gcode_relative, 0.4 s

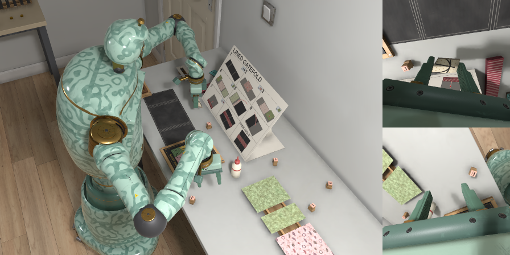R 435 -241 129, 19 0 -98, -98 -9 -19, 60. L 366 236 74, 1 0 -100, -7 100 0, 47. Base. Camera 407 -1063 1270, -3 69 -73, 100 5 1

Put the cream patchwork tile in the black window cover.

T2 G91 G1 X15.4 Y-92.5 Z-0.1 A0.7 B-5.1 C-24.9 S42.4
